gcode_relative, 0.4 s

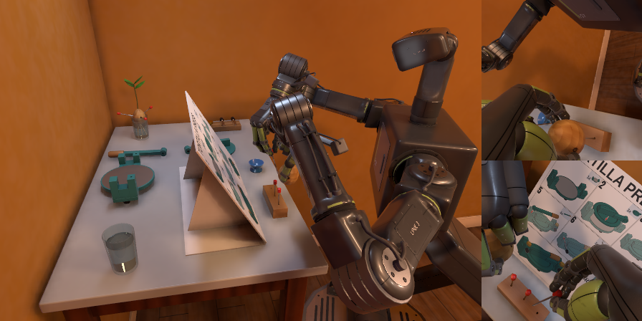R 393 100 159, -18 8 -98, 73 67 -9, 1, tips 15 38 124, 24 55 126, 6 54 125, -10 42 59, -21 41 53. L 329 199 157, 25 -12 -96, 31 95 -4, 41, tips 15 -16 124, 24 -72 125, 6 -73 125, -10 -43 56, -22 -42 51. Base. Camera 272 882 547, 22 -85 -47, -97 -26 0

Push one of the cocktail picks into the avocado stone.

T1 G91 G1 X7.2 Y9.5 Z14.7 A8.0 B12.8 C0.1 S0.0
T2 G91 G1 X-0.6 Y-1.8 Z-1.6 A0.0 B0.0 C0.0 S26.8
T2 M100 (thumb) 1.3 -1.1 -0.1
T2 M100 (middle) -0.8 2.1 -0.3
